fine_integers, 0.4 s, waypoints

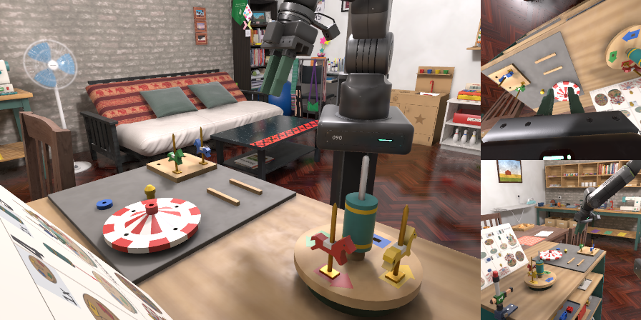R 480 -202 244, 26 -28 -93, 73 68 0, 27. Base. Camera 1096 -72 325, -89 -29 -34, -30 95 -3
47958,-20167,24413,11139,25466,-2176,2678,0,0,0

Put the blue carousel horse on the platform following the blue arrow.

40407,-30286,24487,8489,26334,-1773,2679,3,14,1
